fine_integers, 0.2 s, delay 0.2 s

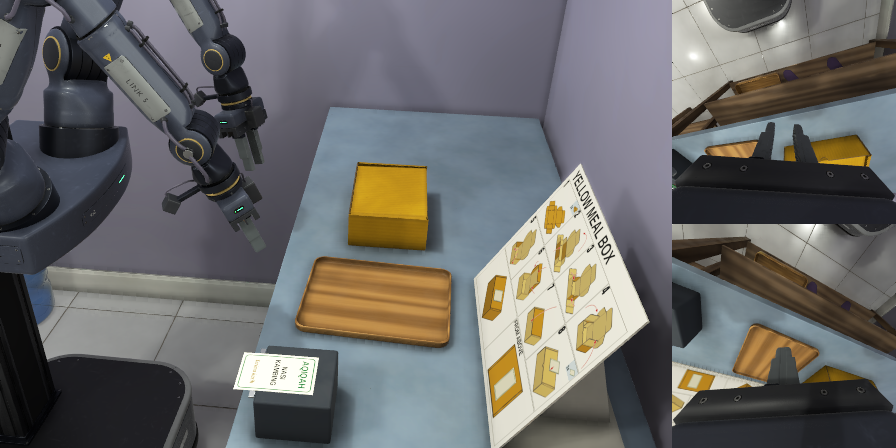R 509 -159 940, 37 13 -92, -50 86 -8, 0. L 442 123 951, 24 -9 -97, 35 94 0, 26. Base. Camera 744 -1121 1593, -9 84 -53, 99 11 2
50893,-15938,94047,-7325,26417,400,0,44171,12299,95106,5075,28402,-689,2552,0,0,0

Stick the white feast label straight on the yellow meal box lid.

48970,-23333,92349,-9933,22436,-1397,2818,44150,12248,95119,5071,28390,-684,2552,6,3,2
